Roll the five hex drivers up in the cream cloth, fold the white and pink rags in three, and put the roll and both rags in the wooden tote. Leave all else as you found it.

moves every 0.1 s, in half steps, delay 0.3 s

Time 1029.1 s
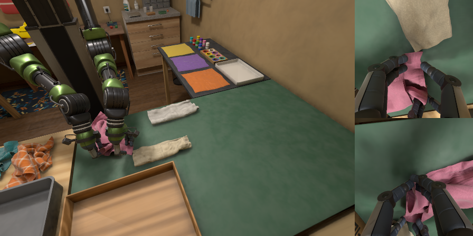C544 R410643343497600508469492595000t500494645i512500646m488505648e339554401 L440641347502600509477509403028t500523645i512478647m488478647e406571437

L501498503503486499500t500499501i500501500m500501500
L499498502
L497498501502494501500t500499500
hold
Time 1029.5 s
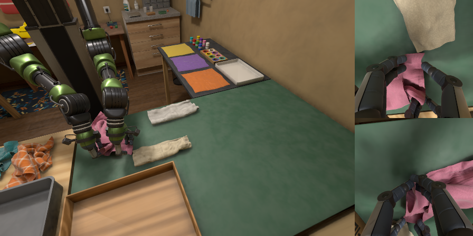C544 R410643343497600508469492595000t500494645i512500646m488505648e339554401 L440640347501599511485511402030t500524645i512477647m488477647e406571437

hold
hold
L499500502
L499504502
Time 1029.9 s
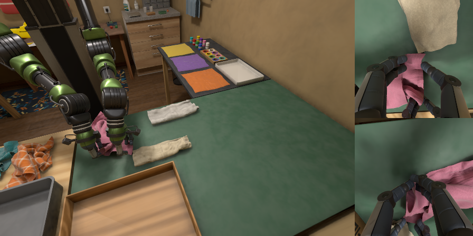C544 R410643343497600508469492595000t500494645i512500646m488505648e339554401 L440640347501599512490512401028t500523645i512478647m488478647e406571437

L499508502
L497510501
L497512503
L497514503
L497514501
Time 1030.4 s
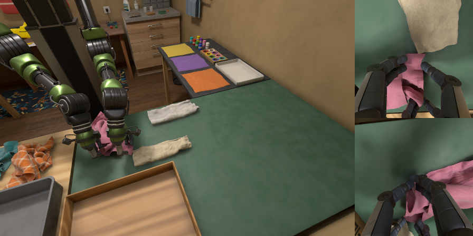C544 R410643343497600508469492595000t500494645i512500646m488505648e339554401 L440641348501599512490512401028t500523645i512478647m488478647e406571437

L497514501
L497512501
L497508501
Lt500501501
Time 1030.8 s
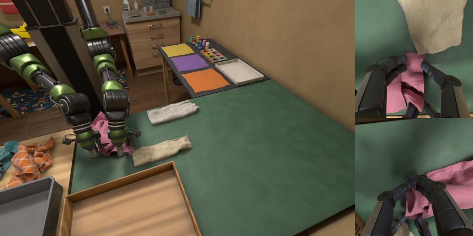C544 R410643343497600508469492595000t500494645i512500646m488505648e339554401 L440644348501599512490512401028t500523645i512478647m488478647e406571436

L499508504
hold
Lt500503502
hold
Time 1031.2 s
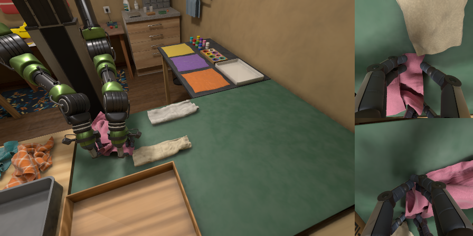C544 R410643343497600508469492595000t500494645i512500646m488505648e339554401 L440645347501599511490511401026t500521645i512478647m488478647e406571436

Lt500504502
Lt500497501i500505500m500505500
Lt500496501
L498508506t500496500i500505500m500506500
Lt500495500i500505500m500506500
Lt500495500i500505500m500506500
Lt500495500i500505500m500506500
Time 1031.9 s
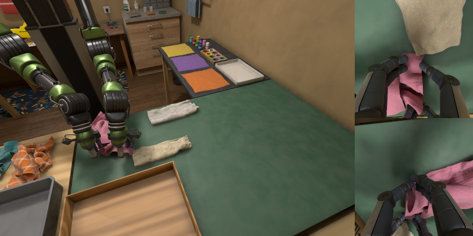C544 R409643343497600508469492595000t500494645i512500646m488505648e339554401 L440644347501599511490511401021t500520646i512481647m488481647e406571436

Lt500495500i500505500m500506500
Lt500495500i500505500m500506500
Lt500495500i500505500m500506500
Lt500495500i500505500m500506500
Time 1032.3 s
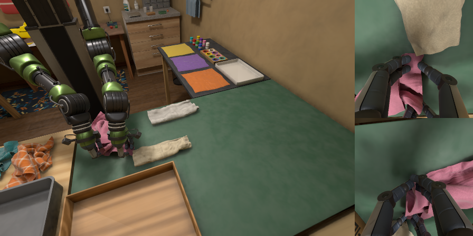C544 R409643343497600508469492595000t500494645i512500646m488505648e339554401 L440645347501599511490511401012t500516646i512487647m488488647e406571436

Lt500495500i500505500m500506500
Lt500495500i500506500m500506499
Lt500495500i500506500
Lt500495500
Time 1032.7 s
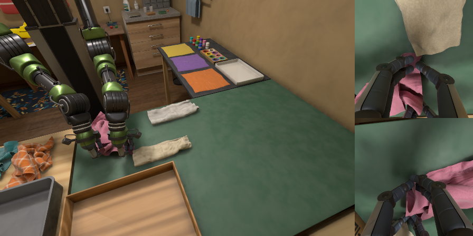C544 R410643343497600508469492595000t500494645i512500646m488505648e339554401 L440645347501599511490511401001t500511645i512492647m488494647e406571436

Lt500494500
Lt500494499i500503499
Lt500497499
Lt500494497i500506497m500505498
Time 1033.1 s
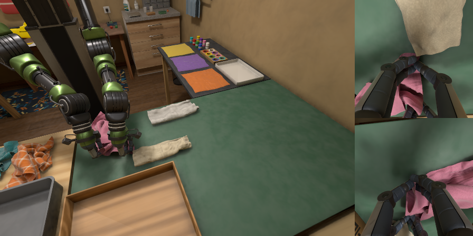C544 R410643343497600508469492595000t500494645i512500646m488505648e339554401 L440645347501599511490511401000t500508646i512497648m488498647e406571436

Lt500491496i500509496m500508497
hold
Lt500491496
hold
hold
Lm500507497
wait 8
L498504506496500501500
L498504506492500499500
L497502503487500500500
L496502501487500500500
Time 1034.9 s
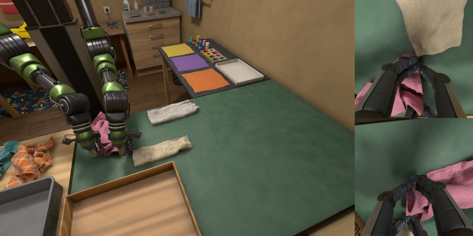C544 R410643343497600508469492595000t500494645i512500646m488505648e339554401 L440645347501599511490511401000t500506646i512499647m488499647e406571436

L495502496491500501500
L494502492
L494502487
L493502485
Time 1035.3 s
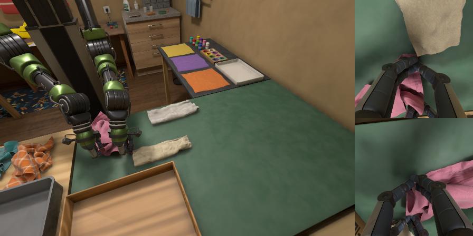C544 R410643343497600508469492595000t500494645i512500646m488505648e339554401 L440645347501600505490505401000t500506646i512499647m488499647e405572439

L493502485
L493502485
L493500489
L494496492
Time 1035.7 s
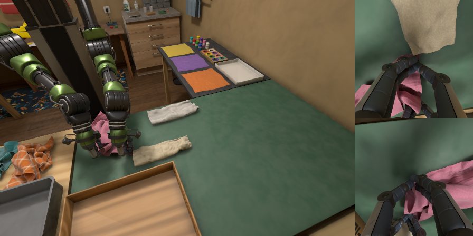C544 R410643343497600508469492595000t500494645i512500646m488505648e339554401 L440645345500600504490504401000t500506646i512499647m488499647e406572438

L495492496
L496486499
L498484499
L497486501
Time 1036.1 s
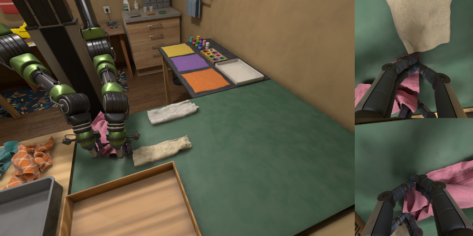C544 R410643343497600508469492595000t500494645i512500646m488505648e339554401 L439645343500600504490504401000t500506646i512499647m488499647e406571436

hold
hold
hold
hold
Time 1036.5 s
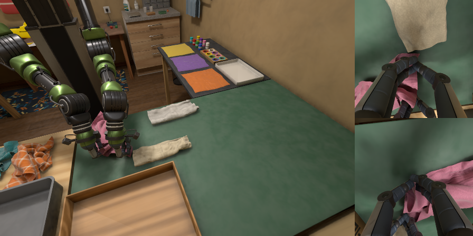C544 R410643343497600508469492595000t500494645i512500646m488505648e339554401 L439643343500600504490504401000t500506646i512499647m488499647e406571436

Lt500499500i500497500m500497500
L499496502t500501500i500496500m500496500
L499496504t500506500i500490500m500490500
L498494506t500514500i500486500m500486500
L499492508t500516500i500482500m500482500
L499490510t500512500
L499490510
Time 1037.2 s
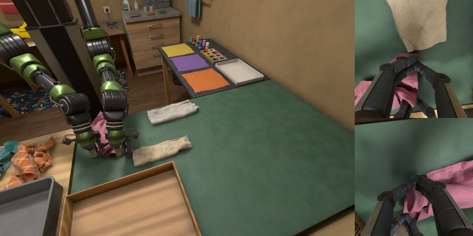C544 R410643343497600508469492595000t500494645i512500646m488505648e339554401 L439642343500600504490504401000t500507646i512495647m488495647e406571436

L499492510
L499490510
L499490510
L499492510
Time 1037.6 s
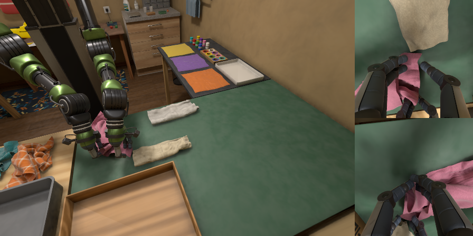C544 R410643343497600508469492595000t500494645i512500646m488505648e339554401 L439641344500600504490504401027t500523646i512478647m488478647e405572438

hold
hold
hold
L497498503500496500500t500498500i500502500m500502500
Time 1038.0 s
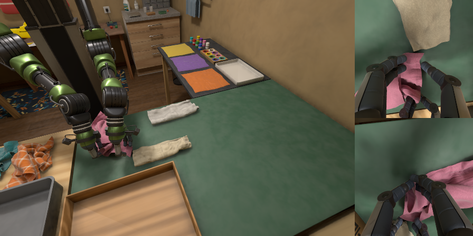C544 R410643343497600508469492595000t500494645i512500646m488505648e339554401 L439640346500600504490504401029t500524646i512477647m488477647e405573439

L499498504498490499500t500496499i500503499m500504499
L498498506498482499500t500499500i500501500m500501500
L499498508498478499500i500501500m500501500
L499498508498474499500
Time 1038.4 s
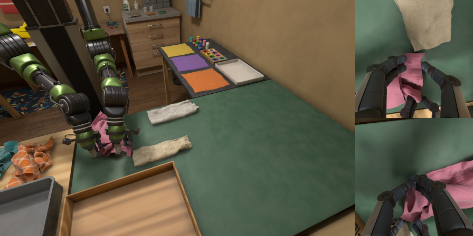C544 R410643343497600508469492595000t500494645i512500646m488505648e339554401 L439640346500600504491504401028t500523646i512478647m488478647e405573440

L501500509498474499500
L499504508500476500500
L499506508500482500500
L499508504
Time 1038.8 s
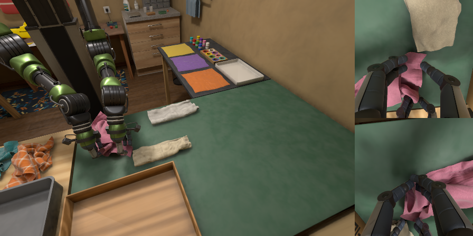C544 R410643343497600508469492595000t500494645i512500646m488505648e339554401 L439640347500600503503503400026t500522646i512479647m488480647e404574442

L499510504
L499512502
L499512502
L497512501
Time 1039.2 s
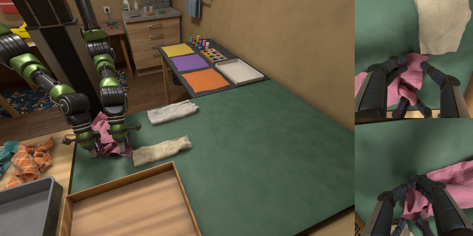C544 R410643343497600508469492595000t500494645i512500646m488505648e339554401 L440641348499600503513503401026t500522646i512479647m488480647e403574443

L497512501
L497510501
L497508501
Lt500499500
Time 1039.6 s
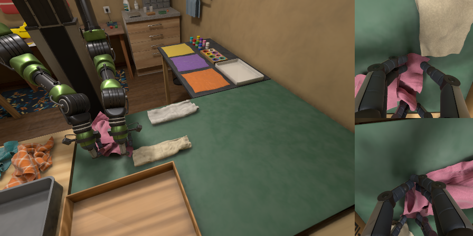C544 R410643343497600508469492595000t500494645i512500646m488505648e339554401 L440644348499600503513503401026t500522646i512479647m488480647e403574443

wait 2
Lt500495500i500505500m500506500
hold
Lt500495500i500505500m500506500
L499504504t500495500i500505500m500506500
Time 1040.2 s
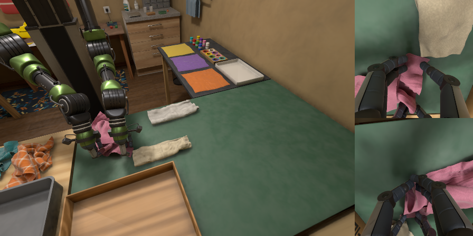C544 R410643343497600508469492595000t500494645i512500646m488505648e339554401 L440645348500600502513502401025t500521646i512479647m488480647e403574442

Lt500495500i500505500m500506500
Lt500495500i500506500m500506500
Lt500495500i500506500m500506500
L497504503t500494500i500506500m500506500
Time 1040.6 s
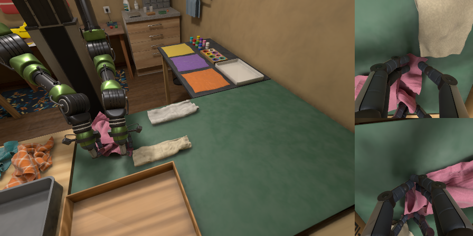C544 R410643343497600508469492595000t500494645i512500646m488505648e339554401 L440645348500600502513502401015t500516646i512484647m488486647e403574442

R497498501 Lt500494500i500506500m500507500
Lt500494500i500506500m500507499
Lt500494500i500506500m500506499
Lt500494500i500506500
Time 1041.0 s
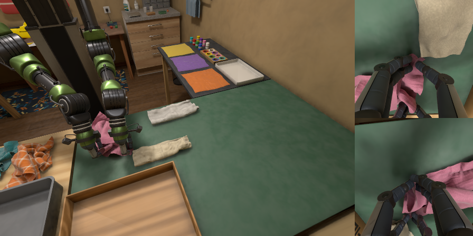C544 R410643343497600508469492595000t500494645i512500646m488505648e339554401 L440645348500600502513502401003t500511646i512489647m488492647e403574442

Lt500498499i500507499
Lt500495498i500504498m500505498
Lt500491496i500507497m500508497
Lt500488495i500509496m500510496
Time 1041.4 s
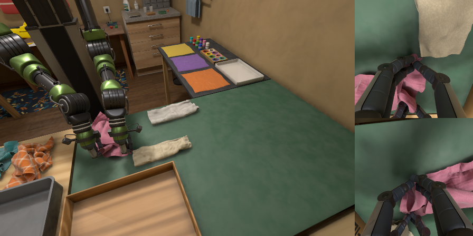C544 R409643343497600508469492595000t500494645i512500646m488505648e339554401 L440644348500600502513502401000t500507647i512493648m488495648e403574442

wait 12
Lt500483491i500513494m500515492
Lt500475485i500520490m500522488
Lt500472482i500522488m500525486
Li500522488
hold
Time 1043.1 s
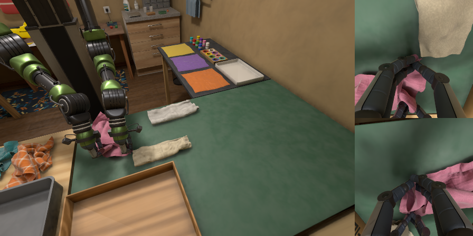C544 R410643343497600508469492595000t500494645i512500646m488505648e339554401 L440645348500600502513503401000t500505646i512495647m488496648e403574442

Lt500477485
hold
hold
hold
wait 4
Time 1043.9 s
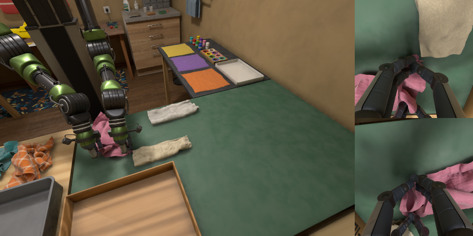C544 R409643343497600508469492595000t500494645i512500646m488505648e339554401 L440645348500600503513503401000t500500643i512495647m488501646e403574442

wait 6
L497502503
R497496501 L497498503
R499492502 L497494503
R499490502502498501500 L499490504
R497486501 L499484504
R495484502 L499482504
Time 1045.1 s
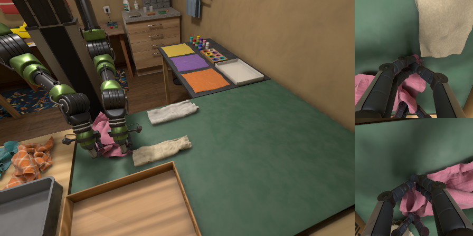C544 R410643343497600508469492595000t500494645i512500646m488505648e339554401 L440645348500600503513503401000t500500643i512495647m488501646e403574442

R494482500 L497478503
R492480499 L497478503
R490480499 L499476504
R492478499 L499476504
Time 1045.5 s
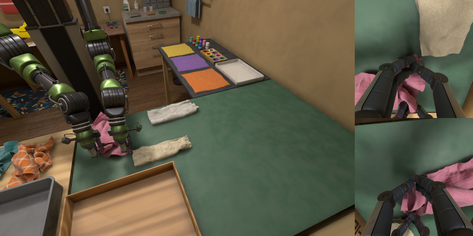C544 R410641343497600509468491594000t500494645i512500646m488505648e339554401 L440643348500600503513503401000t500500643i512495647m488501646e403574443

R492476497 L498476506
R492478497 L498478506
R492482497 L498482506
R494486500 L498484506
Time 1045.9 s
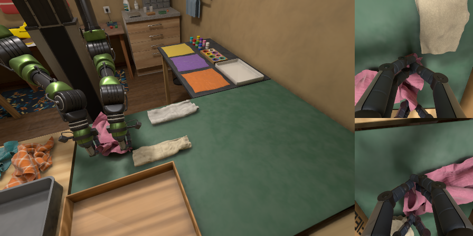C544 R409638343497600509468491594000t500494645i512500646m488505648e337556402 L440639349500600503513503401000t500500643i512495647m488501646e403575444

R496490501
hold
hold
hold
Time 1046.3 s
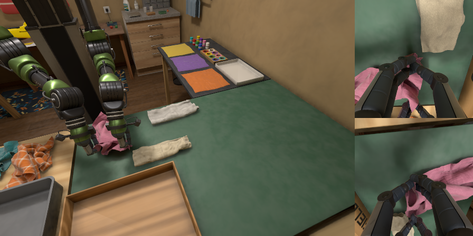C544 R408635342497600509468491594000t500494645i512500646m488505648e335558403 L440636349500600503513503401000t500500643i512495647m488501646e402575444

R496492501 L499494502500498500500
R493488502499500497500 L501488504
R490482505 L503482510
R487476506 L504476512498498499500
R485472505498500499500 L506472513
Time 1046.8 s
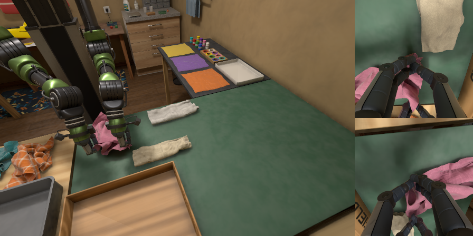C544 R408634342497600509468491594000t500494645i512500646m488505648e335558403 L440636350499600503513503401000t500500643i512495647m488501646e402575445

R485470505 L506470513498498499500
R485472505498500499500 L506470513500498500500
R485472505498500499500 L506472513
R485470505496500499500 L505472515500498500500
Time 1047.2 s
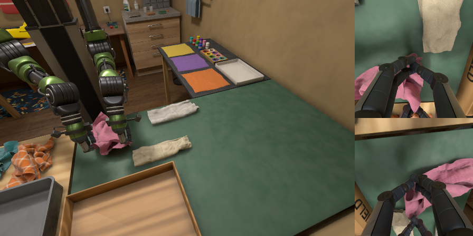C544 R406631342498600508468492594000t500494645i512500646m488505648e332560404 L441632351499600502514502401000t500500643i512495647m488501646e402575446

R485470507 L507472515500496500500
R485470507 L507470515
R487470506498500499500 L505468515
R488470504 L505468515
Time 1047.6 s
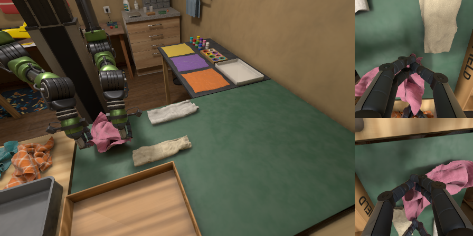C544 R404626343498600506468493595000t500494645i512500646m488505648e329563406 L442628353499600502516502401000t500500643i512495647m488501646e402576447

R488470504498500499500 L505466515
R488468504496500499500 L505466515498498499500
R488468504 L505466515
R489468507 L505466515
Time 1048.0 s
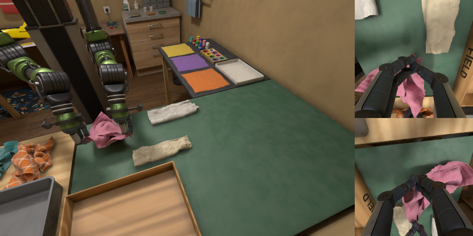C544 R402622344499600505468494595000t500494645i512500646m488505648e327565408 L444623355499600502517502401000t500500643i512495647m488501646e402576449

R489468507498500499500 L505466517
R489468507498500499500 L505466515
R490468505 L505466517
R490468505498500499500 L505466515
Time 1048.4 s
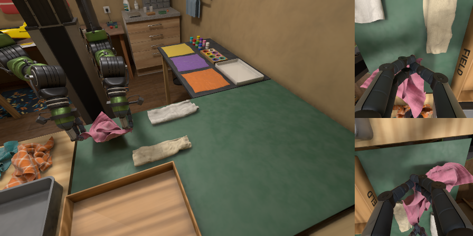C544 R401617345499600504468496595000t500494645i512500646m488505648e325566409 L445617358499600501518501402000t500500643i512495647m488501646e402577450

R488468504496500499500 L505464517498500499500
R488468504 L505466515498498499500
R487470506 L505466517
R490472505498500499500 L504470512
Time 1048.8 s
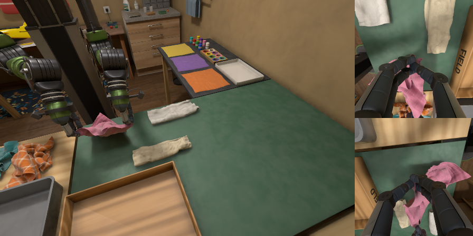C544 R400612345500600503468497595000t500494645i512500646m488505648e324567410 L446612360500600501518501402000t500500643i512495647m488501646e402577450

R492478504 L503476510
hold
L499492504
hold
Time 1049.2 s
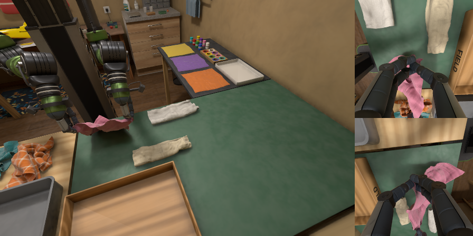C544 R398607346500600501468499595000t500494645i512500646m488505648e323568411 L447607362500600500519500402000t500500643i512495647m488501646e402577451

hold
hold
hold
hold
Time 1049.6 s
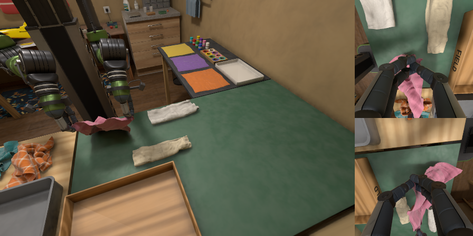C544 R398606346500600501468499595000t500494645i512500646m488505648e323568411 L448606363500600500519500402000t500500643i512495647m488501646e403577451

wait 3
R497494501 L497494501
R497480501e500482500 L497480501e501482498
R497462501e501464498 L497462501e501464498
R497444501e503448499 L497444501e501448498
R497434503e503442499 L497434501e501444496
R497434503e503442499 L497432501e501444496
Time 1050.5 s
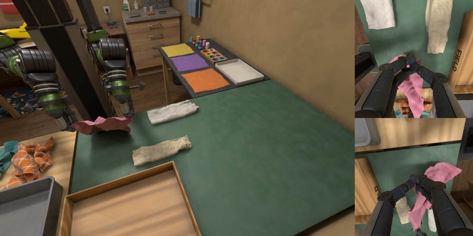C544 R398605346500600501468499595000t500494645i512500646m488505648e323568411 L448605363500600500519500402000t500500643i512495647m488501646e403576451

R497440501e503444499 L497438501e501444496
R497454501e500446500 L497452501e500446500
R497472501e500460500 Le499460502
hold
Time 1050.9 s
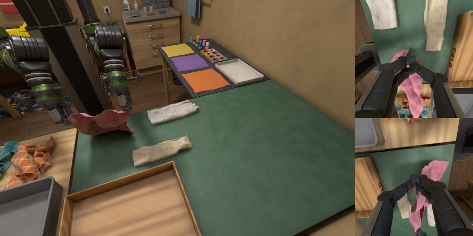C544 R398595346500600501468499595000t500494645i512500646m488505648e323559411 L448596363500600500519500402000t500500643i512495647m488501646e403568451

hold
hold
L497496501
hold
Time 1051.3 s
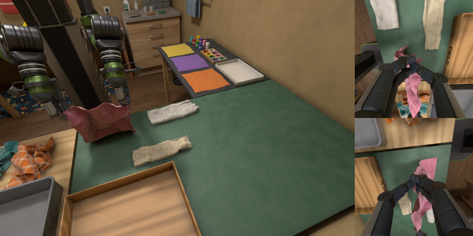C544 R398590346500600501468499595000t500494645i512500646m488505648e323552411 L448590363500600500519500402000t500500643i512495647m488501646e403561451

R497496501
hold
hold
hold
